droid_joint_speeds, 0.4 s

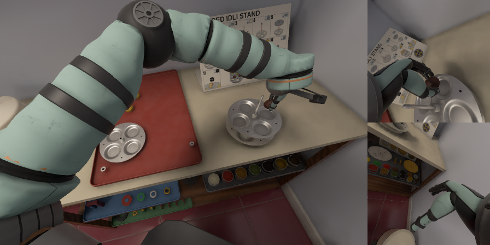R joints 41 134 -76 144 23 -15 98, 304 -409 72, -7 6 -100, 100 -2 -7, 81, tips 13 -10 103, 18 89 104, 3 90 105. L joints 119 21 -104 75 -121 65 -113, 603 -84 127, 0 -2 -100, -100 9 0, 28, tips 13 -19 104, 21 -59 105, 6 -60 105. Torso joints 178. Base. Head 22 41. Camera 179 29 507, 54 28 -79, 36 -93 -8

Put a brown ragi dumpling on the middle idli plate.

[0.00, 0.00, 0.00, 0.00, 0.00, 0.00, 0.00, 0.00, 0.000, 0.000, 0.000, 0.000, 0.000, 0.000, 0.000, 0.000, 0.000, -0.04, -0.02, -0.02, -0.01, -0.04, -0.03, 0.04, 0.83, 0.000, 0.000, 0.000, 0.000, 0.000, 0.000, 0.000, 0.000, 0.000, 0.000, 0.000, 0.000, 0.000, 0.00, 0.00]
